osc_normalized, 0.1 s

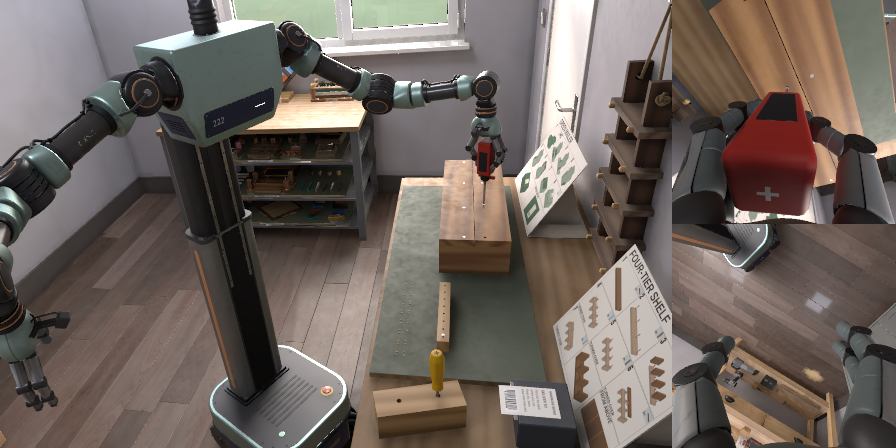R 331 -678 1159, -24 14 -96, 84 -47 -28, 112, tips 0 -65 146, 12 65 147, -12 64 147. L 522 557 1091, 6 -4 -100, -100 0 -6, 35, tips 0 24 143, 12 -28 146, -12 -27 146. Base. Camera 1190 -800 1784, -60 62 -51, 75 65 -10

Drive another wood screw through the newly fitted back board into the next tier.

[0.000, 0.000, 0.000, 0.000, 0.000, 0.000, -0.78, 0.000, 0.000, 0.000, 0.000, 0.000, 0.000, 0.000, 0.000, 0.000, 0.000, 0.000, 0.000, 0.000, 0.000, 0.000, 0.68, 0.000, 0.000, 0.000, 0.000, 0.000, 0.000, 0.000, 0.000, 0.000, 0.000, 0.000, 0.000]
